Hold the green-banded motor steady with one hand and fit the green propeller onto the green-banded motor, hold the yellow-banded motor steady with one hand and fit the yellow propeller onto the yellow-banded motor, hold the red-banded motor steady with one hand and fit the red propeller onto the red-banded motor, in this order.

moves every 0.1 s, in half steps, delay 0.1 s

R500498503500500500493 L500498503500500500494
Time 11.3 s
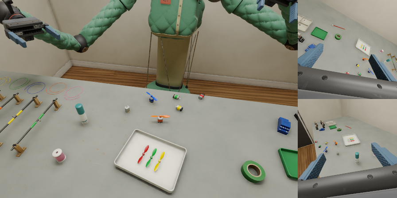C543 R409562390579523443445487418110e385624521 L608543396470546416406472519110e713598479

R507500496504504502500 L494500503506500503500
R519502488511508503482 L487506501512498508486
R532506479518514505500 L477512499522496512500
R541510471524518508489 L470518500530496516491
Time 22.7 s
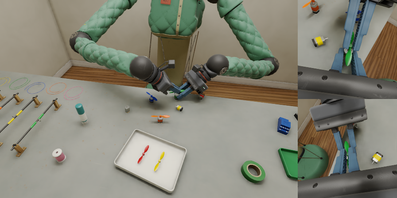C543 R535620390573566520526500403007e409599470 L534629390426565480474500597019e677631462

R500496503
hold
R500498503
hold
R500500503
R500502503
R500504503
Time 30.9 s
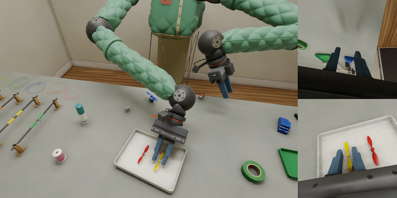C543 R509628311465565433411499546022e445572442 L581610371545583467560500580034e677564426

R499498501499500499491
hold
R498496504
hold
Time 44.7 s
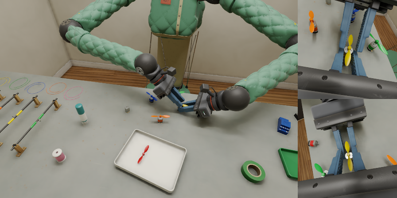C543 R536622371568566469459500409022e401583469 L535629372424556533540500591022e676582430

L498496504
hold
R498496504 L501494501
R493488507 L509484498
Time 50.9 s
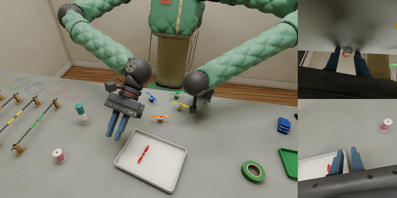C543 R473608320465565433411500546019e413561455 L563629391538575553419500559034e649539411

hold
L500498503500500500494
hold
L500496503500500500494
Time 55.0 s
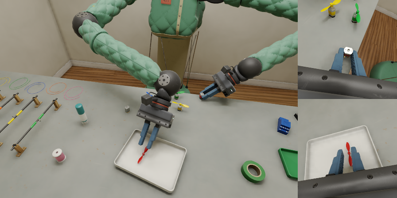C543 R497622319465566433411500546019e430569448 L563629390424565494492500600018e709560456

R493524493
R496516498
R499508501 L497502503
hold
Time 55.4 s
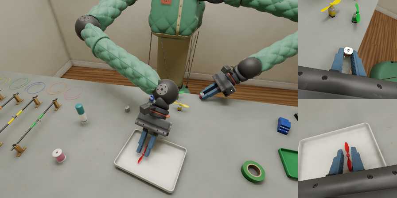C543 R496628317465565433411499546019e431572447 L563629390424565494492500600018e709560456

hold
R500496503500500500494
hold
hold
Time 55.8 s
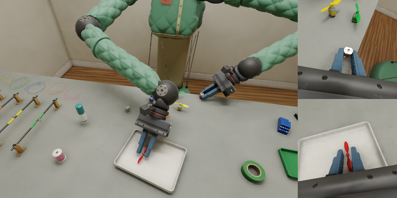C543 R496628317464565433411499546016e431572447 L563629390424565494492500600018e709560455

hold
R499496501499500499487
hold
hold
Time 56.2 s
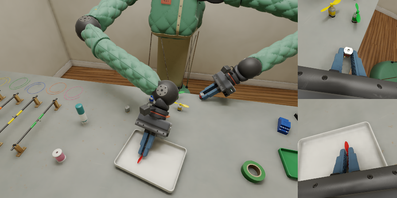C543 R496628317465565433411500546007e431572447 L563629390424565494492500600018e709560455

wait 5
R500466503501498501500
R503440506504496502500
R510440518513486502500
R520464531523472501500
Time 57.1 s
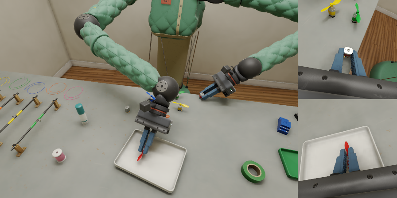C543 R496622317465566433411499545007e430569447 L563629390424565494492500600018e709560455

R528474540530462500500e486472502
R537478547533456500500
R549476561534446502500
R556480574533440500500
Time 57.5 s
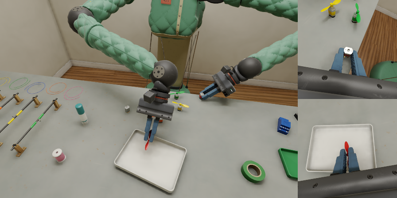C543 R502616325480577440403491521007e425562449 L563629390424565494492500600018e709559455

R562480581530436497500
R568484587527434494500
R572486591522432491500
R573490593516434488500 L500502503
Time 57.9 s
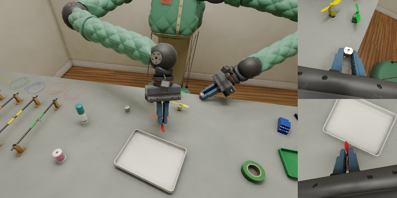C543 R515613341505589454404492474007e419559452 L563629390424565494492500600018e709560455

R574494594512432486500
R576496593509432483500
R573502593504432480500
R569504589498434477500
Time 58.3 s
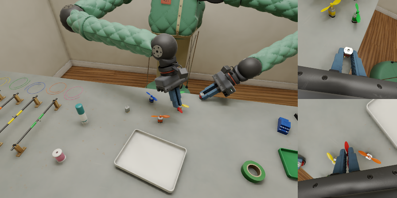C543 R531612360531591471427503432007e415563455 L563629390424565494492500600018e709560456

R564506583496438474500
R556506571494446476500
R548508562493452477500
R540508550491458478500
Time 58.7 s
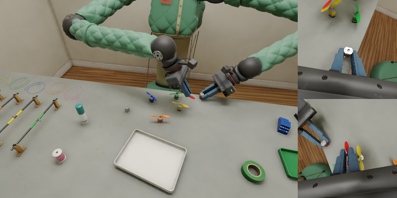C543 R544613377554583488464510407007e413575458 L563629390424565494492500600018e709560456

R532508541490464477500e508554512
R525508534490470480500e508552512
R518504526490474482500e512552511
R517506525491476484500e514548509
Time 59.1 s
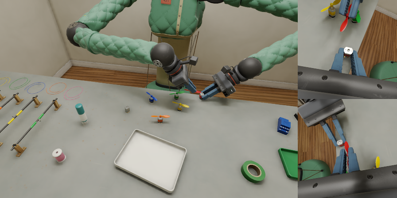C543 R551615385568574499492506401007e413585461 L563629390424565494492500600018e709560456

R513504520492480485500
R509502516495486488500
R507498510496492493500
R503498506
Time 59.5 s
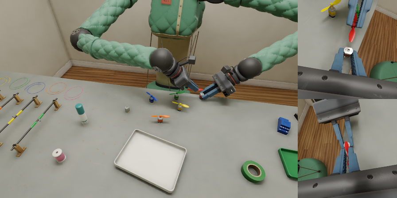C543 R554617389575566505507501400007e414593464 L563629390424565494492500600018e709560456

hold
hold
R517500504
R535504503
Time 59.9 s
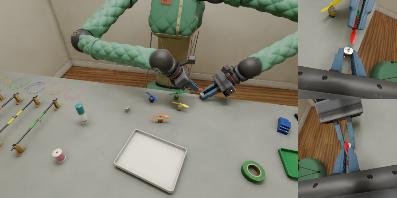C543 R555617390575566506508500400007e414593464 L563629390424565494492500600018e709560456

R544504504
R535504503
R522506504
R511508503
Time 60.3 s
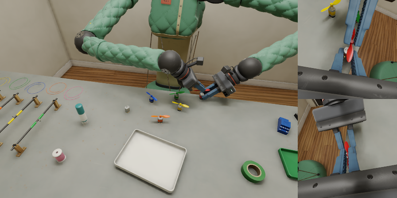C543 R563618390575566506508500400007e419594461 L563629390424565494492500600018e709560455

hold
L497502503
hold
hold
R499498501
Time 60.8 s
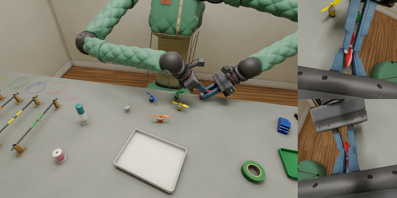C543 R564619390575566506508500400007e420595460 L563629390424565494492500600018e709560455

hold
R499498501 L498502504
R499498501
R499498501
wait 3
R500498503
R500500503
R498502504
R498502504
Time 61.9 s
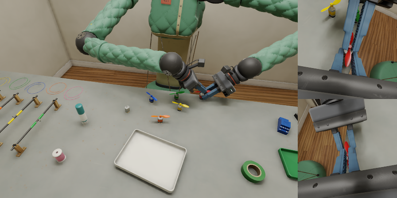C543 R564620390575566506508500400007e421595460 L563629390424565494492500600018e709560456

R499504501
R499508501
R499510501
R499514501
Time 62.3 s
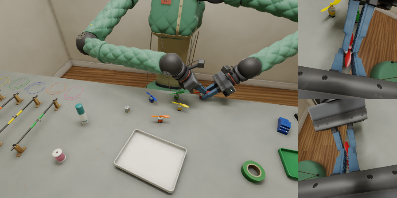C543 R564621390576565506508500400007e421596461 L563629390424565494492500600018e709560455

R499516501
R499516501
hold
R499510501
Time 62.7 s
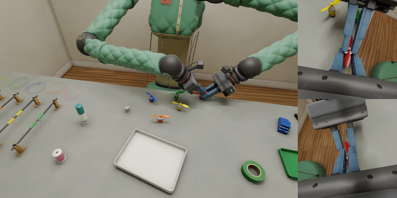C543 R564622390576565506508500400007e421597461 L563629390424565494492500600018e709560455

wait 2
R499504501
R499496501
hold
R499494501
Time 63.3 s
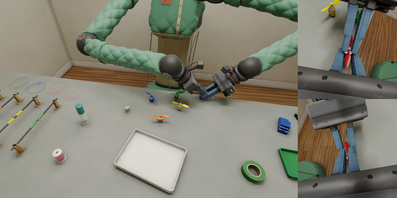C543 R564622390576565506508500400007e421597461 L563629390424565494492500600018e709560455

hold
hold
hold
R499496501500500500515 L498500504
L498500504500500497515
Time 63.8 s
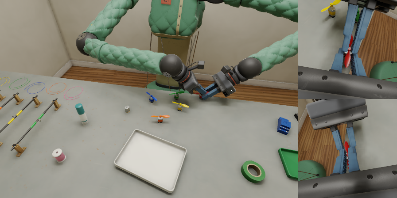C543 R564622390575566506508500400007e421596461 L563629390424565494492500600018e709560455

hold
R498498504
L499498501
L499496501
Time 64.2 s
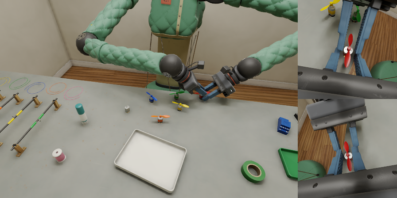C543 R564622390575566506508500400022e421596461 L563629390425566494492500600033e709560455

hold
R497494503 L500494503
R490486501 L508486503
R482474500 L517474504
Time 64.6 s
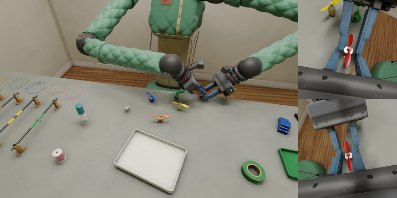C543 R564622390575566506508500400022e421596461 L563629390425566494492500600033e709560455

R467456500 L531458504
R456442499500500500510 L541444506500500500504
R448432499 L551432508
R442428498500500500521 L555428507500500500511e528476540
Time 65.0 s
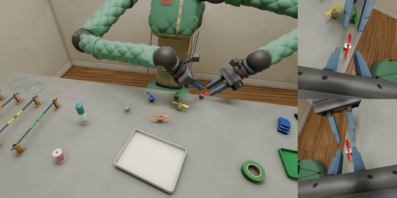C543 R557612389575566506508500400022e416592462 L570620391425566494492500600033e714557461

R442430498 L556428506e525478540
R449438500500500500507 L546436507500500500506e518486532
R455444498 L542444505e518486529
R463456498 L534454505
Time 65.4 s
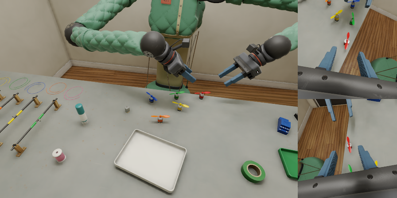C543 R545599389575566506507500400050e409585465 L581606392425566493492500600050e721552472

R479474500 L518472502
hold
R500498503 L499498501
hold
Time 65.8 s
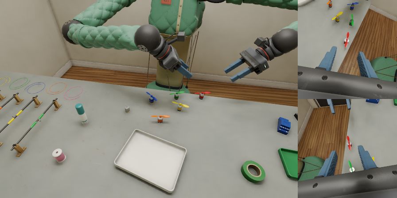C543 R542595388575566506508500400050e406583465 L585601392425566494492500600050e723550476

hold
hold
R498496504
R498496504
hold
